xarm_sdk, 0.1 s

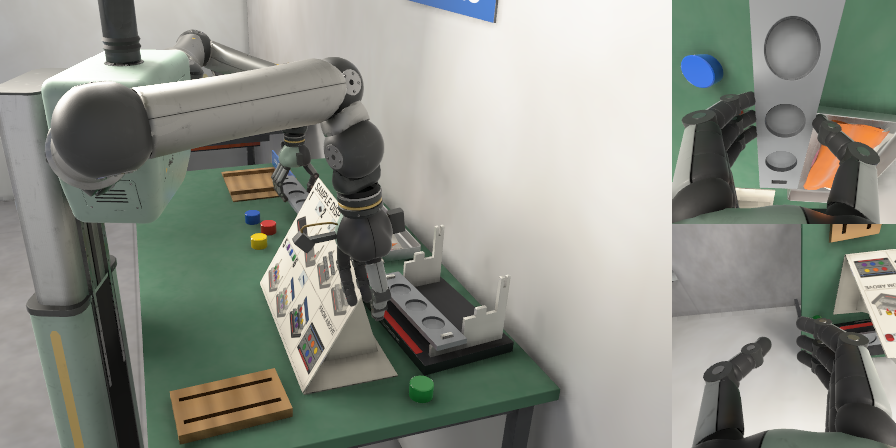R 499 -367 1132, 13 4 -99, -31 95 0, 29, tips 0 -24 145, 23 23 147, 0 22 147, -23 22 147. L 306 565 912, 0 0 -100, 93 37 0, 62, tips 0 42 145, 23 -38 146, 0 -38 146, -23 -38 146. Base. Camera 466 -1142 1617, -2 90 -43, 100 3 1
right.set_servo_cartesian([499.0, -367.1, 1131.8, -179.9, 7.7, -162.1])
right.set_gripper_position(194)
right.move_thumb(0.0, -24.2, 145.1)
right.move_index(23.0, 22.6, 146.6)
right.move_middle(0.0, 22.3, 146.6)
right.move_ring(-23.0, 22.5, 146.7)
left.set_servo_cartesian([305.9, 565.0, 912.2, 179.8, 0.0, 111.9])
left.set_gripper_position(420)
left.move_thumb(0.0, 42.1, 144.7)
left.move_index(23.0, -37.9, 146.3)
left.move_middle(0.0, -37.9, 146.5)
left.move_ring(-23.0, -37.9, 146.4)
base.move(0.0, 0.0, 0.0)

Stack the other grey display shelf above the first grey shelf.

right.set_servo_cartesian([498.8, -367.3, 1132.0, -179.9, 7.8, -162.2])
right.set_gripper_position(195)
right.move_thumb(0.0, -24.6, 145.0)
right.move_index(23.0, 22.8, 146.6)
right.move_middle(0.0, 22.2, 146.5)
right.move_ring(-23.0, 22.6, 146.6)
left.set_servo_cartesian([339.6, 532.3, 926.2, 179.7, 0.1, 112.0])
left.set_gripper_position(319)
left.move_thumb(0.0, 16.5, 139.7)
left.move_index(23.0, -24.1, 144.3)
left.move_middle(0.0, -24.3, 144.5)
left.move_ring(-23.0, -24.3, 144.5)
